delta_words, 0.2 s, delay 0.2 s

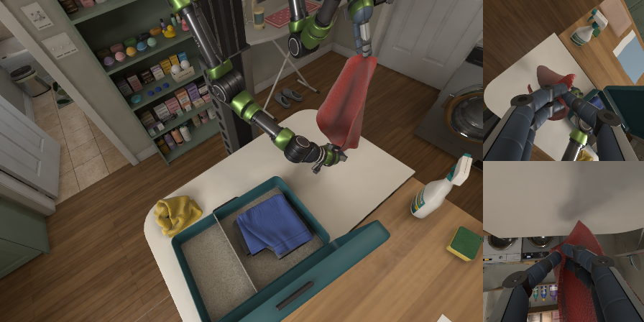R 289 774 571, 58 59 56, -69 0 72, 0, tips 0 -11 147, 12 5 148, -12 5 148. L 315 408 657, 25 91 -34, -18 -30 -94, 0, tips 0 5 144, 12 -3 146, -12 -3 146. Base. Camera 895, -11 81 58, 99 13 0

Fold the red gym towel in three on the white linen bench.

Rt500535476i500471482m500471482 L right 0 tipaway 0 open 1t500469478i500524485m500526484 B500500500
